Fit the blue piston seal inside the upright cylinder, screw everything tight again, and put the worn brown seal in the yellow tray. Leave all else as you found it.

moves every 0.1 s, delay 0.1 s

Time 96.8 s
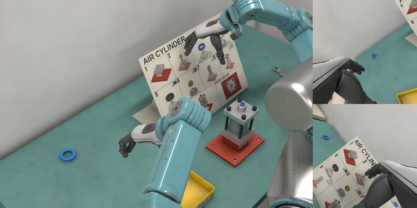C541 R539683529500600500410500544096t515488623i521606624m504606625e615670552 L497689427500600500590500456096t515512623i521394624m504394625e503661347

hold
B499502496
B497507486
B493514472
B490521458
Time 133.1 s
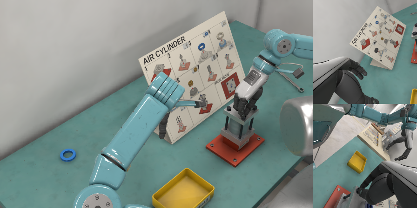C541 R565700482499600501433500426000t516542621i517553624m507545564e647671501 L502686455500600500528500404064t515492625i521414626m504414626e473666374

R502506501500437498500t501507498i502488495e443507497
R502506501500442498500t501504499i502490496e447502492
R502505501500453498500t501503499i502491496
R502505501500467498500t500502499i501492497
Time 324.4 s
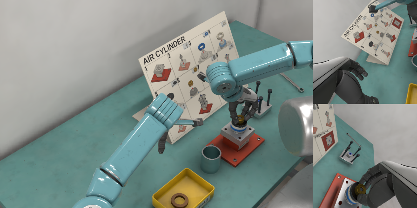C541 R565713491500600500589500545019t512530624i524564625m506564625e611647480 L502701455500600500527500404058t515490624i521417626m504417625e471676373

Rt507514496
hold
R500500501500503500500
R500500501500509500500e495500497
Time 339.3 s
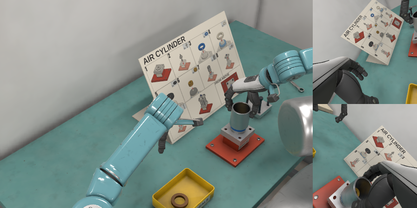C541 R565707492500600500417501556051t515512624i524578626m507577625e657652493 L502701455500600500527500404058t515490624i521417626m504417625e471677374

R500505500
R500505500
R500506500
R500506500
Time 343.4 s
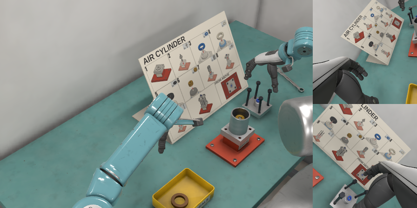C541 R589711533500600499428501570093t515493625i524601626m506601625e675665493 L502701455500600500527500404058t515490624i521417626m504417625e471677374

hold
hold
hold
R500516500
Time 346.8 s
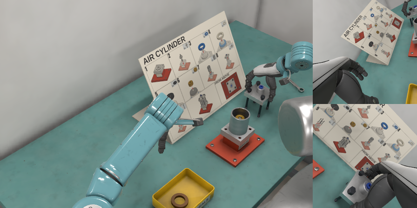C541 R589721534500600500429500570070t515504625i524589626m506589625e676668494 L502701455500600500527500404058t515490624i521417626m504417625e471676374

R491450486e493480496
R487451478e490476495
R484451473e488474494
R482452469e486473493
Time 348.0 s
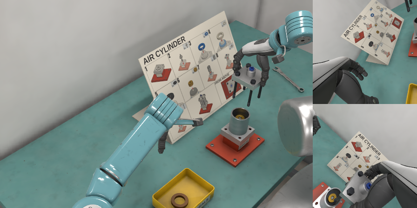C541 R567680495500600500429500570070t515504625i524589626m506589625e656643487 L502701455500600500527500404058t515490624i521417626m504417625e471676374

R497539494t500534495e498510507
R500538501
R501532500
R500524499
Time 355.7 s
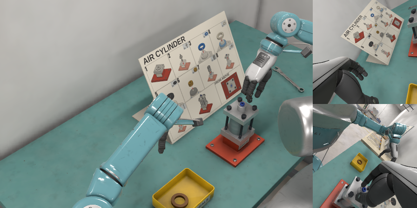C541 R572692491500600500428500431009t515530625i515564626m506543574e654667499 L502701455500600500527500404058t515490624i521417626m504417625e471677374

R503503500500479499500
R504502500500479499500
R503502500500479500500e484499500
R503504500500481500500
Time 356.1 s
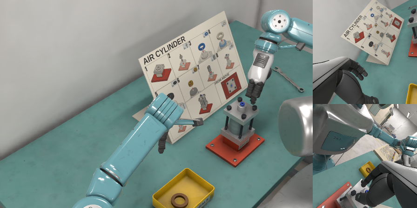C541 R574693492500600500453500412009t515529625i516564625m506543574e647669500 L502701455500600500527500404058t515490624i521417626m504417625e471677374

R502511500500488500500
R501518500t500504500i500497500
R500518500t500506500i500495500
R500513500i500495500
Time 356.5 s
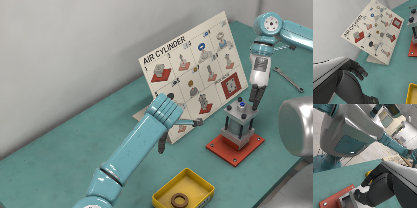C541 R575698491499600500470499405008t515530625i516563625m506543574e644671501 L502701455500600500527500404058t515490624i521417626m504417625e471676374

R500507500t500504499i500496499
Rt501508497i501493497m500500498
Rt501508497i502492497m500500497
Rt501509497i502490497m500500497
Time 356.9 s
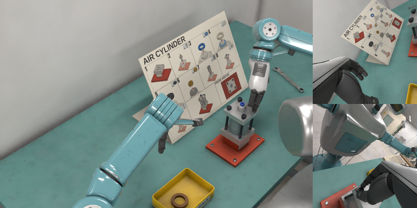C541 R575701491500600500469500405001t515536624i516560625m506544573e644673501 L502701455500600500527500404058t515490624i521417626m504417625e471676374

Rt501510497i502489497m500500497
R500500500501513499500i501488497m500500497
R500501500501537499500t501512497i502487496m500500497e534497498
R501501501500555500500
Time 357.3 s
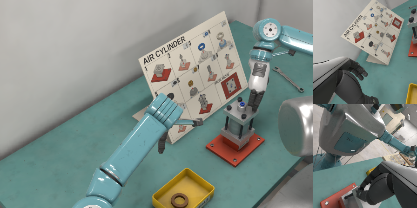C541 R575701491501600501457501410001t515536624i516559625m506544569e650672501 L502701455500600500527500404058t515490624i521417626m504417625e471677374

R501500501500561501500t501514495i502486495m500500497e551490490
R500501501500560501500i502487495m500500497
R500500501500556501500t502510497i501488496m500500497e533480485
R500500501500553501500t503510497i501490496m500500497
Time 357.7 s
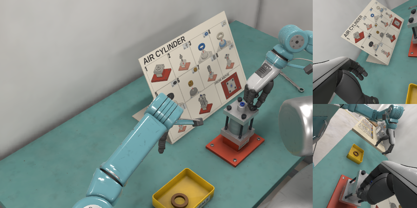C541 R575701491501600501404501473000t514537624i516559625m507544566e667667497 L502701455500600500527500404058t515490624i521417626m504417625e471676373

R500500501500552501500t503512496i501487495e509475488
R500500501500552501500t503513496m500501498
R500500501500553500500t502514495
R500500501500555500500e472467492
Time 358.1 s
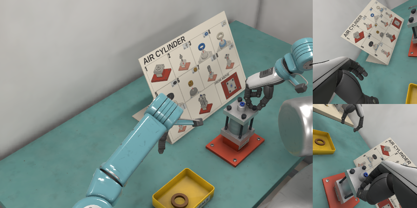C541 R575701491501600500411501546001t515536624i516559625m507545563e667656493 L502701455500600500527500404058t515490624i521417626m504417625e471676374

R500500501501558500500
R500500501501560500500
R500500501500562500500e445470486
R500500501500562500500
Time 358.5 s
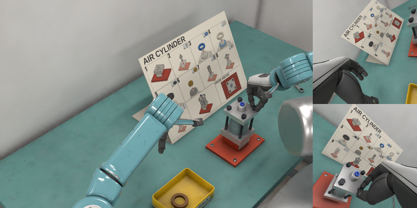C541 R575701491501600499475501597001t515535624i516558625m507545563e648643488 L502701455500600500527500404058t515490624i521417626m504417625e471676374

R500500501501562500500e445480480
R500500501501562500500
R500500500500562500500e456497486
R500500501500562500500
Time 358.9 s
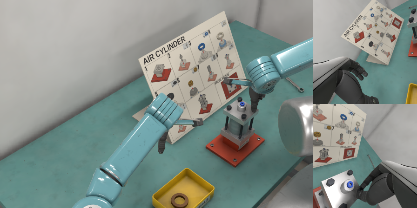C541 R575701491500600500560500580002t514535624i516557625m507545563e627638481 L502701455500600500527500404058t515490624i521417626m504417625e471676374

R500500501500556500500
R500500500499546500500e480504494
R500500500499532500500t503508498i501494498e487498491
R500499500500518500500t501500500i500499500
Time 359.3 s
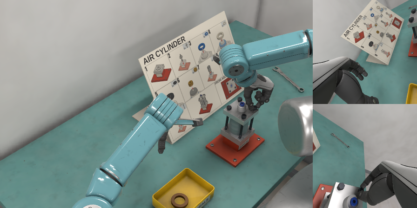C541 R575701491500600500598500519002t513535624i516557625m507545563e618639478 L502701455500600500527500404058t515490624i521417626m504417625e471676374

R500499501500495501500t501499500i500501500
R500500501499466501500t501498500i500501500
R500500500499446501500t501498500i500502500e524489501
R500500499499439500500t500498500i500503500
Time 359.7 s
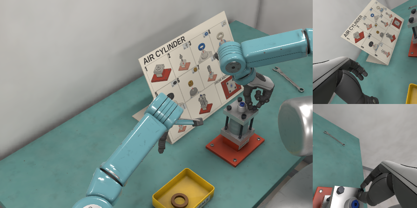C541 R575701492500600500595500531005t514532625i516559625m507545563e620638477 L502701455500600500527500404058t515490624i521417626m504417625e471676374

R500500499500438500500t499498500e539493506
R500500500500439500500
R500500500500439500500t500499500m500500502
R500500500499438500500i499502500m500499507e556524525
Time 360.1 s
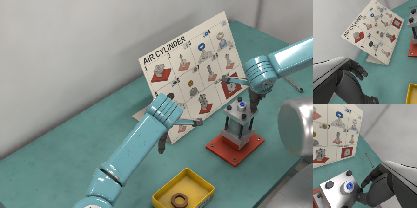C541 R575701492500600500526500597009t514530625i516562625m507545563e640637482 L502701455500600500527500404058t515490624i521417626m504417625e471677374

R501500500499438500500t501499500m500499505
R501501500500439501500m500498505
R500501500500441501500t501500500m500498504e550535512
R500501501499444500500
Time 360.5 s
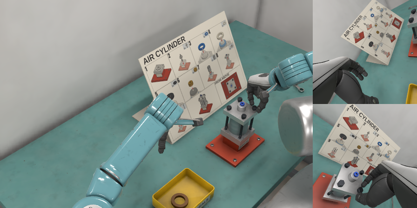C541 R575701491500600500449500586010t514529625i515564625m507543569e658647490 L502701455500600500527500404058t515490624i521417626m504417625e471677374

R500500501499446500500m500500502
R500500501499447500500m500501502
R500500501499448500500e500539515
R499501500499446500500i500501501e487543518
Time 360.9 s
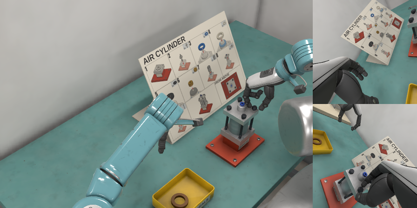C541 R575701491501600501403501524009t515529625i515563625m507542572e670660493 L502701455500600500527500404058t515490624i521417626m504417625e471677373

R500502501499443500500m499501501
R499502500499440499500m499501501
R499501500499439499500t500502500i500498500
R499501499499444499500t500506500i500493500
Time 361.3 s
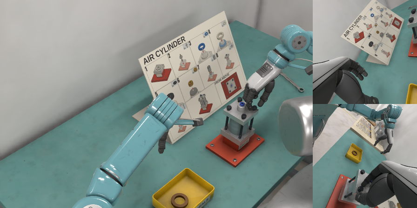C541 R575701492500600501416501447010t515529625i515565626m506543574e661674500 L502701455500600500527500404058t515490624i521417626m504417625e471676374

R499501499499452499500e456502503
R500501499499469499500t501503499i501496498
R500500500500486499500t500499500i500499499
Rt500502500i500497499
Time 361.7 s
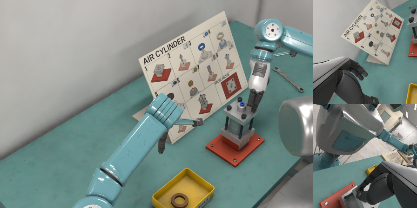C541 R575701491499600500467500406003t515534625i515560626m506544574e644676501 L502701455500600500527500404058t515490624i521417626m504417625e471676374

Rt500502499
Rt501507497i502491497m500500498
R500501500500508500500t501512496i502486495m500500497
R500500500500530500500t501512496i502485495m500500497
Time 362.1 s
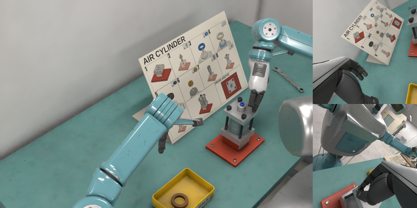C541 R575701491500600500469500405001t515536623i516559625m506544573e644676501 L502701455500600500527500404058t515490624i521417626m504417625e471676374

R501500501500551500500i502487495m500500497e546497497
R501500501500561500500t501512496m500500497
R501500501500561501500m500500497e547488489
R501500501500558501500m500500497
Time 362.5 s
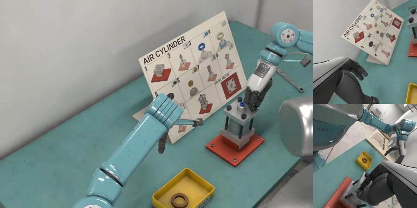C541 R575701491501600501414501448000t515536623i516559625m506544569e663673499 L502701455500600500527500404058t515490624i521417626m504417625e471677374

R501500500500556501500
R500500501500555501500m500500497
R500500501500554501500e499476493
R500500500500555501500m500500497
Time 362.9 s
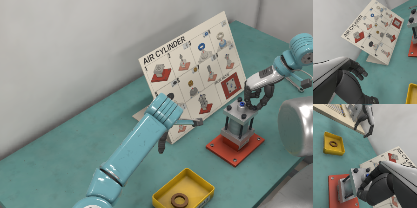C541 R575701491501600500401501516000t515536623i516559625m506544567e669668496 L502701455500600500527500404058t515490624i521417626m504417625e471677374

R500499500500558500500
R500500501500560500500m500501498e460468496
R500499501500561500500
R500499501501562500500
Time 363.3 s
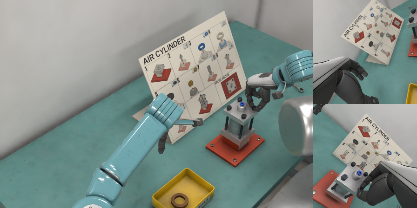C541 R575701491501600499445501583001t516536624i516558625m506545564e658656495 L502701455500600500527500404058t515490624i521417626m504417625e471676373

R500500501501562500500e445468481
R500500500501562500500e449463471
R500499500501562500500e453468468
R500499501500562500500e457484476
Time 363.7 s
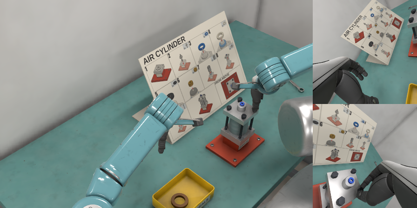C541 R575701491500600499530501595002t515535624i516558625m506545563e636643487 L502701455500600500527500404058t515490624i521417626m504417625e471677374

R500499501500562500500
R501500501500556500500e470502490
R501500501500545500500t503514495i502489496e479499489
R500499500500531500500t502507498i501495498
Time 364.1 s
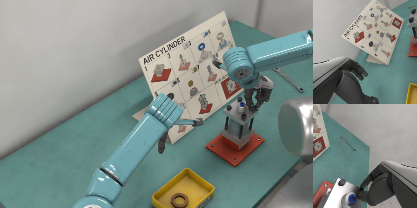C541 R575701491500600500592500538002t514535624i516557624m506545563e621639479 L502701455500600500527500404058t515490624i521417626m504417625e471676374

R500499500500517500500t501500500i500501500
R501499501500495500500t500499500
R501500501500466500500t500498500i499501500
R500500500500446500500t501498500i500502500e523488500
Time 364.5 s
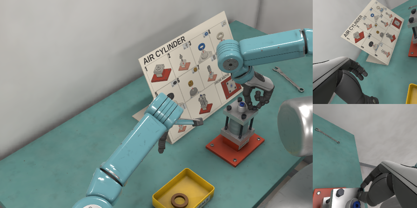C541 R575701492500600500598500521005t513533624i516559625m506545563e620638478 L502701455500600500527500404058t515490624i521417626m504417625e471677374

R500500500499438500500i500503500
R500500499499438500500i500502500
R500500500500438501500e546499511
R500500500500438501500
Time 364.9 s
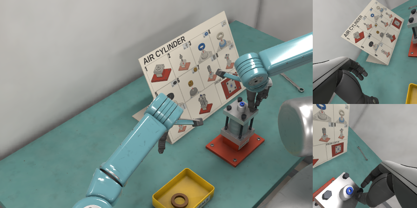C541 R575701492501600499556500583008t514531624i516561625m506545563e630636480 L502701455500600500527500404058t515490624i521417626m504417625e471677374

R500500499500438500500t500499500m500500502e555524524
R500500500500439500500i499501500
R500500501499439500500i499502500m500497505
R501500500499441500500m500499504e551535512
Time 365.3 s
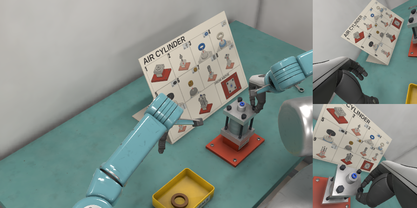C541 R575701491501600500459500591008t514530624i515562625m506545565e658647490 L502701455500600500527500404058t515490624i521417626m504417625e471677374

R501500500500444500500m500498505
R500500501499446501500t501499500m500499504
R500501501499447500500m500499504
R500501501499448500500e501538514
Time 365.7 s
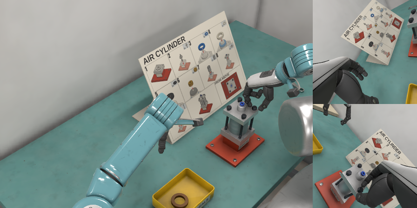C541 R575701491501600501406500533008t515530624i515564625m506542571e670661494 L502701455500600500527500404058t515490624i521417626m504417625e471676373

R499501500499446500500i500501501e485543518
R499502501498443499500m500501501
R499502500498441499500m500501501
R499501499499439499500i500499500m500502502
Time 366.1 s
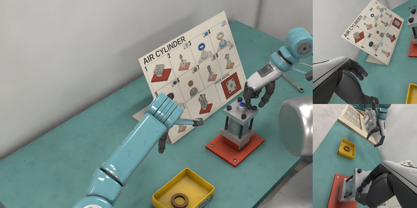C541 R575701492500600501406501466009t515529624i515564625m506542572e665672499 L502701455500600500527500404058t515490624i521417626m504417625e471677374

R499500499499443500500t500504500i501494500e452506507
R499501499499452499500m500501501
R500500499499469499500t500504500i500499499
R500501499499486499500t500504500
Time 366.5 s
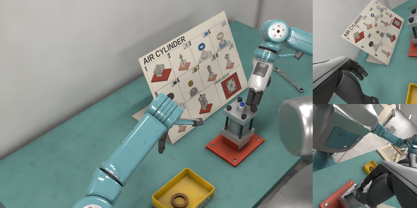C541 R575701492499600501464500407005t515532624i516561626m506544574e644676502 L502701455500600500527500404058t515490624i521417626m504417625e471676374

Rt500501500i500494499
Rt500505498i501489498m500500498
Rt501510497i502485496m500500497
R500500501501508500500t501511496i503485495m500500497
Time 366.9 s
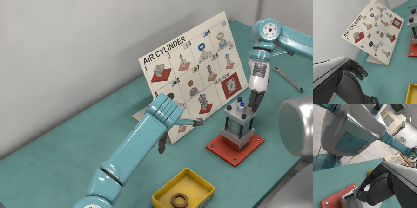C541 R575701491500600500470500405002t515535624i516559626m506544574e643676502 L502701455500600500527500404058t515490624i521417626m504417625e471676374

R500500501501530500500t501512496i503485495m500500497e529497499
R501500501500551500500m500500497
R501500501500561500500m500500497
R501500501500562500500m500500497e546490490
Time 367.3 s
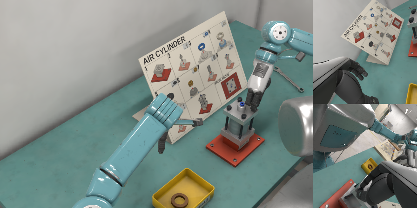C541 R575701491500600501436501423001t515536623i517558626m506544570e653675501 L502701455500600500527500404058t515490624i521417626m504417625e471676373

R501500501500559501500
R501500501500556501500t502511496m500500497e525482489
R501500501500554501500
R501500501500554501500t502511496m500500497
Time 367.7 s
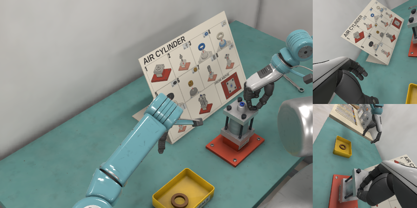C541 R575701491501600501400501497000t515536623i517558626m507544566e668670497 L502701455500600500527500404058t515490624i521417626m504417625e471677374

R500500501500556501500e486475496
R500500501500558501500
R500500500500560500500m500501499e460466495
R501500500501561500500
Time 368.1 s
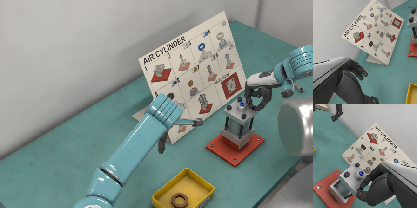C541 R575701491501600499428501569001t516535623i517558626m507544564e663660495 L502701455500600500527500404058t515490624i521417626m504417625e471677374

R500500500501562500500e446469489
R500500500501562500500e446465479
R500500500500562500500e449466473
R500500500500562499500t503513496i501487495e452472471
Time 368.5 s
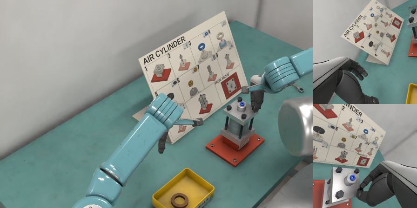C541 R575701491500600499520501598002t515534624i517557625m507545563e636643487 L502701455500600500527500404058t515490624i521417626m504417625e471677374

R500500500501562499500e456479471
R500500500501562500500e461490478
R500500500501555500500
R500500501500544500500
